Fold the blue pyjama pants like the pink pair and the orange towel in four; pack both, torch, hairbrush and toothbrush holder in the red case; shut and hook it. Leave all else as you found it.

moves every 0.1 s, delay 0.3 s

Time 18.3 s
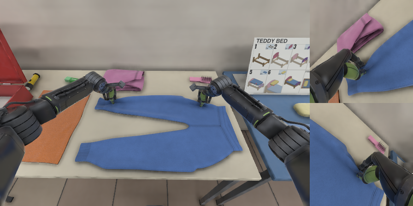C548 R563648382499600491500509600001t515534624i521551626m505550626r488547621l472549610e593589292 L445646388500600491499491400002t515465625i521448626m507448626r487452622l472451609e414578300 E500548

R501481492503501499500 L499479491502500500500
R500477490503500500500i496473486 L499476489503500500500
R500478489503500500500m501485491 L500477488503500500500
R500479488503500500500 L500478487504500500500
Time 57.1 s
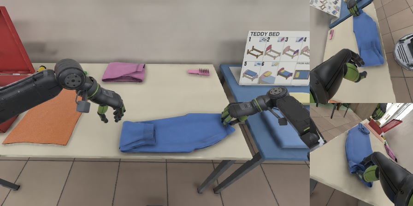C548 R587646348480598501402480501001t518541623i522560625m502556625r487552622l473553609e610586280 L458611332482598492411480459022t515472624i521435626m504434625r488434622l472432609e388567284 E500548

L455500499505489492500
L456501499505489493500
L460502499504490494500
L465501500504491494500
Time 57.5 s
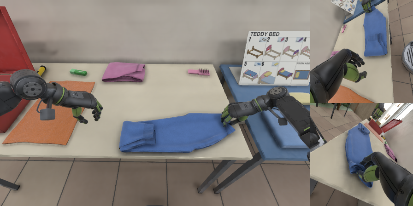C548 R587646348480598501402480501001t518541623i522560625m502556625r487552622l473553609e610586280 L441611332493600497416493445022t515472624i521435626m504434625r488434622l472432609e375564265 E500548

L474501500503493495500
L482501499502495497500
L492500499
hold
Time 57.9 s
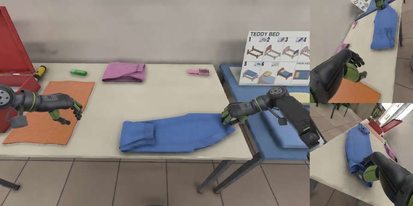C548 R587646348480598501402480501001t518541623i522560625m502556625r487552622l473553609e610586281 L422612332504600505427506432022t515472624i521435626m504434625r488434622l472432609e370558249 E500548

L501499500
hold
R500499499500500500500
R499494498500500498500
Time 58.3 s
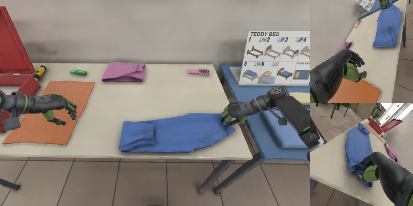C548 R587646348480598501402480501001t518541623i522560625m502556625r487552622l473553609e610586281 L419613332506600506429509430022t515472624i521435626m504434625r488434622l472432609e369556246 E500548

R498489498499501496500
R495479498499501494500r500499500
R491470498500500493500m502488495
R488467498500500492500
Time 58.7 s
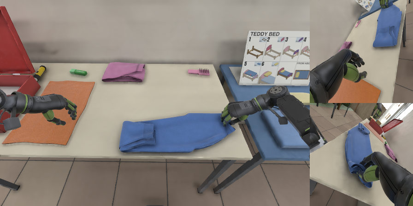C548 R587644347482598501402482501001t518541623i522560626m502555625r487552622l473553609e611586280 L419613332506600506429508430022t515472624i521435626m504434625r488434622l472432609e369556246 E500548

R487467499500500493500
R485468499500500494500t503538477i497474489l500499500
R482469499500500494500
R479470499499500494500r500499500
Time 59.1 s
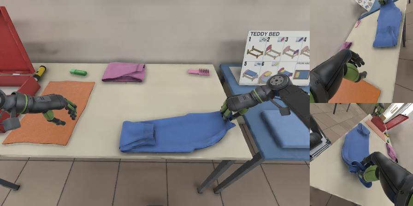C548 R584634347491600500400491501001t518541623i522560626m502554625r487551622l473553609e615581277 L419612332506600506429508430022t515472624i521435626m504434625r488434622l472432609e369556246 E500548

R477471500500500494500t503539476m503489494
R475474500500500494500t503540476i496474488e496488511
R475477499500500494500
R475480499500500495500
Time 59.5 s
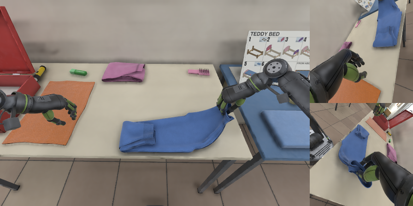C548 R575620347502600500400502501000t519541623i523559626m502553625r487550622l473552609e616577278 L419613332506600506429508430022t515472624i521435626m504434625r488434622l472432609e369556246 E500548

R474483499500500496500m499488494
R472484499500500496500
R470485499500500496500
R470486499500500496500
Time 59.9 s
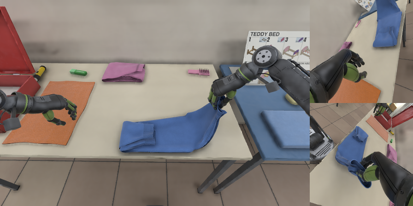C548 R565611347511599500401511501000t520541624i523559626m506554625r487550622l473552609e614573283 L419613332506600506429508430022t515472624i521435626m504434625r488434622l472432609e369556246 E500548

R469488499500500496500
R467489499500500496500
R466490498500500496500
R468493498500500496500
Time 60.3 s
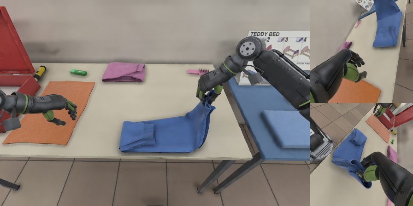C548 R552605347517599500401517502000t519541624i523559626m504554625r487550622l473552609e609571290 L419613332506600506429508430022t515472624i521435626m504434625r488434622l472432609e369556245 E500548

R472495499500500497500
R479497499500500498500
R486498499
R494499499500500499500
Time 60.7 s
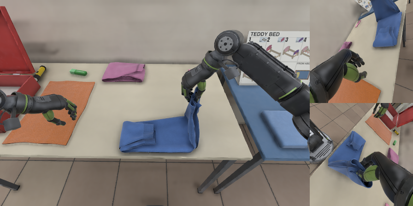C548 R538602347523597499403523501000t519541624i523559626m504553625r487550622l473552609e600570297 L419613332506600506429508430022t515472624i521435626m504434625r488434622l472432609e369556245 E500548

R499499499
hold
hold
hold
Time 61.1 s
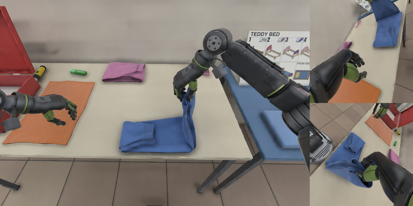C548 R532601347525597499403525501000t519541624i523559626m504553625r487550622l473552609e595569300 L419613332506600506429508430022t515472624i521435626m504434625r488434622l472432609e369556245 E500548

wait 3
R495500498
R488500498500500499500
R479502499500500497500
R473503499501500496500e479494512
R471504499501500496500e477496511
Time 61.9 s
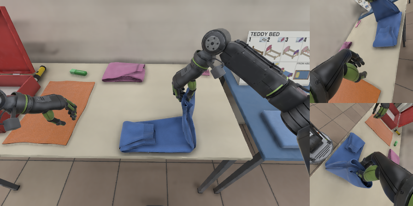C548 R531602347525597499403525501000t519541624i523559626m504553625r487550622l473552609e594569301 L419613332506600506429508430022t515472624i521435626m504434625r488434622l472432609e369556245 E500548

R472504499500500497500e475499510
R472506498500500497500e475500509
R473508499501500497500
R473508499500500497500
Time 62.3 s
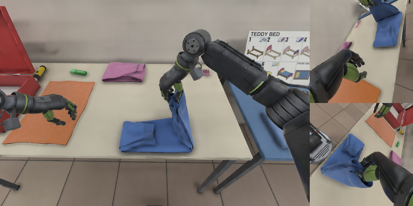C548 R519603347531595500405531501000t519541624i523559626m504553625r487550622l473552609e586568305 L419613332506600506429508430022t515472624i521435626m504434625r488434622l472432609e369556245 E500548

R474508499500500497500
R475509498500500497500
R475510498501500497500
R475512498501500497500
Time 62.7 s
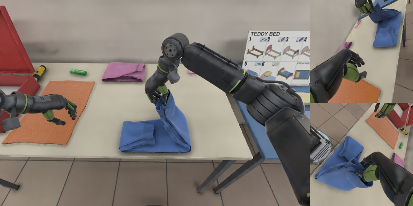C548 R507607347535594499406535501000t519541624i523559626m504553625r487550622l473552609e575568308 L419612332506600506429508430022t515472624i521435626m504434625r488434622l472432609e369556245 E500548

R476514499500500497500
R477516499500500497500
R477516499500500497500
R478517498500500498500
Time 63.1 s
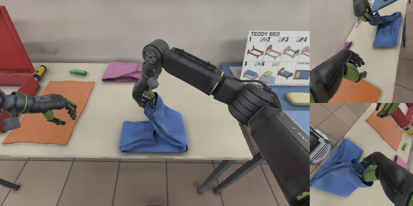C548 R496612347540592500408540501000t519541624i523559626m504553625r487550622l473552609e564568310 L419612332506600506429508430022t515472624i521435626m504434625r488434622l472432609e369556245 E500548

R479518498501500498500e475498498
R481519498501500497500e475494498
R482519499e474494498
R483518499500500498500e473496496
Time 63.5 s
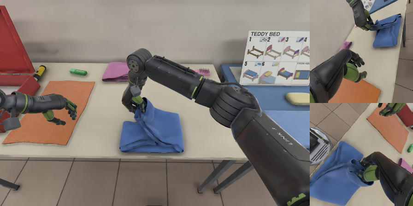C548 R487620347544590499410544501000t519541624i523559626m504553625r487550622l473552609e552570310 L419612332506600506429508430022t515472624i521435626m504434625r488434622l472432609e370556245 E500548

R486515499500500498500e475500494
R490512498e481502495
R494509498501500499500
hold
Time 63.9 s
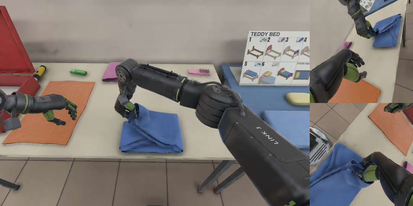C548 R479629347547588499412547501000t519541624i523559626m504553625r487550622l473552609e541568309 L420613332506600506429508430022t515472624i521435626m504434625r488434622l472432609e370556245 E500548

R500500499
hold
hold
hold
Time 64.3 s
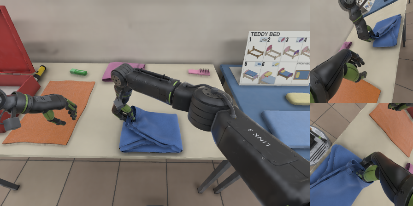C548 R476632346549587500413549501000t519541624i523559626m504553625r487550622l473552609e536569307 L420613332506600506429508430022t515472624i521435626m504434625r488434622l472432609e370556245 E500548

hold
hold
R501498499
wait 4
R500500497
R500501496
R500502495499500499500
R500501496
R500501495
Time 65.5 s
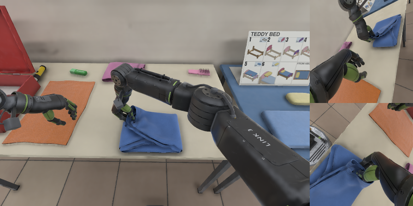C548 R476632346549587500413549501000t519541624i523559626m504553625r487550622l473552609e536569307 L420613332506600506429508430022t515472624i521435626m504434625r488434622l472432609e370556245 E500548

R500501496
R501501497
hold
R501499499
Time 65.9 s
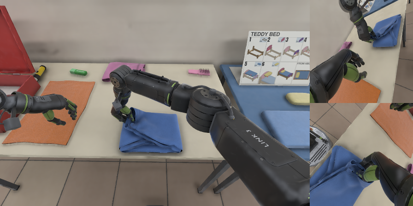C548 R476633345549587499413549501000t519541624i523559626m504553625r487550622l473552609e535570307 L420613332506600506429508430022t515472624i521435626m504434625r488434622l472432609e370556245 E500548

hold
hold
Rt502539476i497475488
Rt500528485i497482492m501495496r500504500l499504500
Rt498506496i499496497m500505499r500508500l500508500
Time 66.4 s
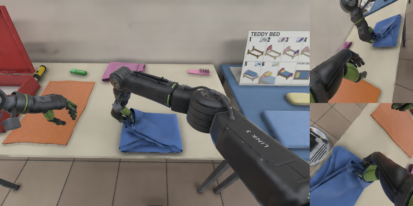C548 R475634344549587499413549501000t519541624i523559626m504553625r487550622l473552609e535570307 L420613332506600506429508430022t515472624i521435626m504434625r488434622l472432609e370556245 E500548

Rt497489500i500506499m500512500r500513500l499515500
Rt497485501i500507500m500512501r501509499l500511500
Rt497485501i500507500m501510501r500509500l500508500
Rt498492501i500503500m500504501l501504500
Rt500499500m500500501
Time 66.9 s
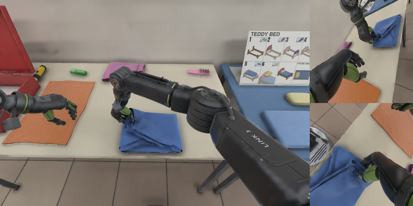C548 R475634344549587499413549501007t517539623i521561625m504559624r487558622l472560609e535570307 L420613332506600506429508430022t515472624i521435626m504434625r488434622l472432609e370556245 E500548

Ri500499500m500498500
hold
hold
hold
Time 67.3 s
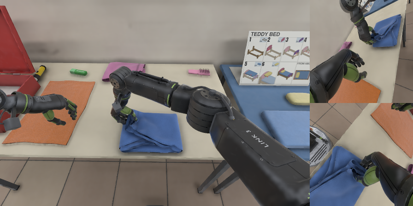C548 R475634344549587499413549501027t515526624i521567625m504567626r487566622l473569609e535570307 L420613332506600506429508430022t515472624i521435626m504434625r488434622l472432609e370556245 E500548

hold
R498498499
R495498499500501501500
R492498498500502502500
R490497498500502503500
R489496498501502503500
R489496498501502503500
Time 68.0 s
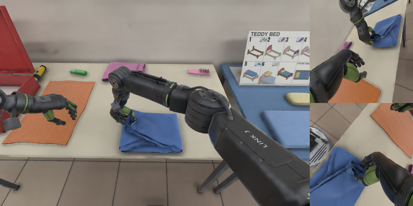C548 R474634344549587499413549501025t515527624i521567625m504566625r487566622l473569609e534570306 L420613332506600506429508430022t515472624i521435626m504434625r488434622l472432609e370556245 E500548

R491495499500503504500
R491493499500504505500
R492492498501504505500
R494492498501503504500
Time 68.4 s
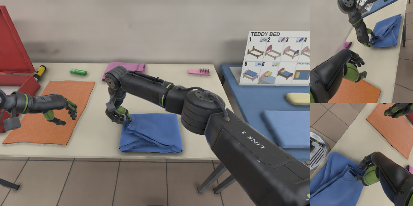C548 R469633344545589498411545504025t515527624i521567625m504566625r487566622l473569609e531570305 L420613332506600506429508430022t515472624i521435626m504434625r488434622l472432609e370556245 E500548

R496494498500502503500
R497495499500501502500
hold
hold
